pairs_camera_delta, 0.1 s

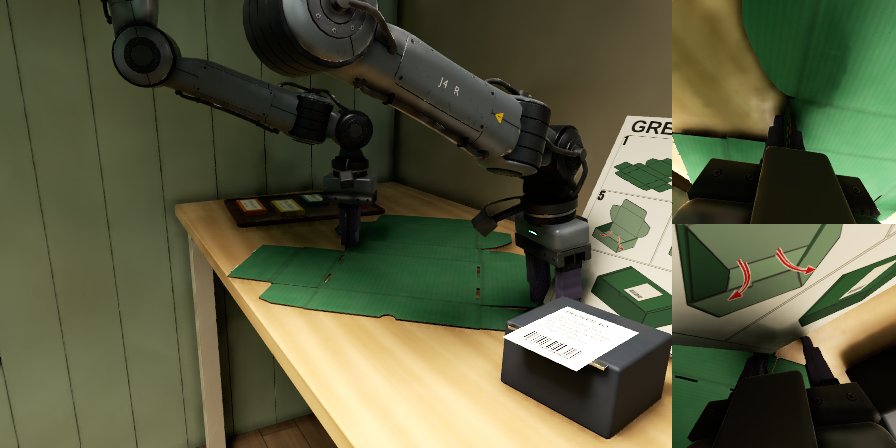R 301 106 711, 17 94 31, 23 26 -94, 50. L 27 27 993, 0 96 28, 96 7 -27, 6. Base. Camera 322, 0 -96 -28

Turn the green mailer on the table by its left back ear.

R: position x=+0 y=+0 z=+0 grip=-1 | L: position x=-2 y=+1 z=+1 rotation rx=+0.2 ry=+0.5 rz=+0.5 grip=-6 | base forward=+0 left=+0 turn_left=+0.0
